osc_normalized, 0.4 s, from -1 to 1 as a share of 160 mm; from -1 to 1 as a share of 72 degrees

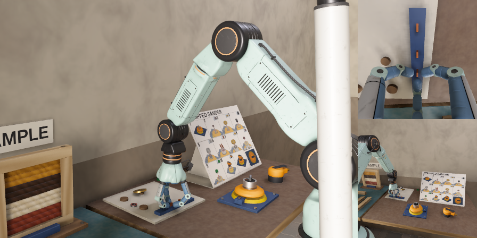R 471 -56 869, 1 0 -100, -82 57 -1, 16, tips 0 -16 132, 14 8 133, -14 8 133. Base. Camera -204 850 1365, 57 -80 -18, -81 -59 3

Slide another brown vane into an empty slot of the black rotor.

[0.000, 0.000, 0.000, 0.000, 0.000, 0.000, 0.97, 0.000, 0.043, 0.000, -0.044, -0.029, 0.001, 0.043, -0.026, 0.003, 0.000, 0.000, 0.000]
